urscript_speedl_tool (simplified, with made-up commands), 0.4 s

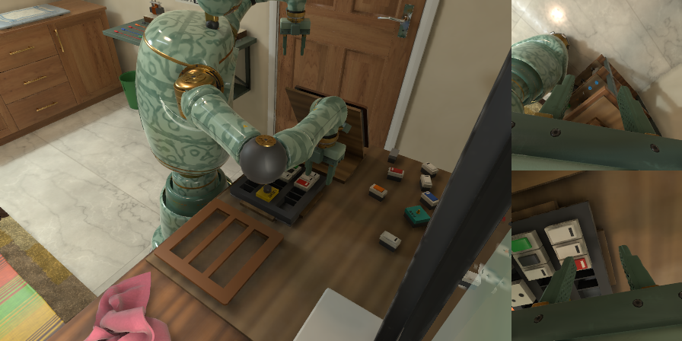R 178 644 754, -1 100 0, 79 1 -61, 57. L 145 498 1336, 0 100 0, 100 0 -4, 57. Base. Camera 740, -1 64 77, 100 1 0

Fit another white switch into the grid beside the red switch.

right: speedl(in_tool([-0.047, 0.236, -0.013, 0.00, 0.00, 0.10]), a=5)
right: rq_move(124)
left: speedl(in_tool([0.000, 0.000, 0.000, 0.00, 0.00, 0.00]), a=5)
left: rq_move(123)
set_base([0.000, 0.000, 0.000])
